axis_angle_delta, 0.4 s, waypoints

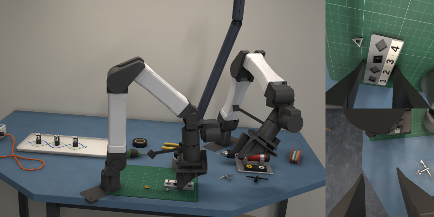R -213 -6 141, 19 57 -80, 78 -58 -22, 58. L -79 114 15, -9 -8 -99, 64 -77 0, 54. Camera -878 1009 669, 67 -67 -31, -69 -72 5

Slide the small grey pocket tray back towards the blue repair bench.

right position: 0.0 0.0 0.0
left position: 0.0 0.0 0.0; rotation: -0.72 0.70 0.02 0.4; gripper: 4.2
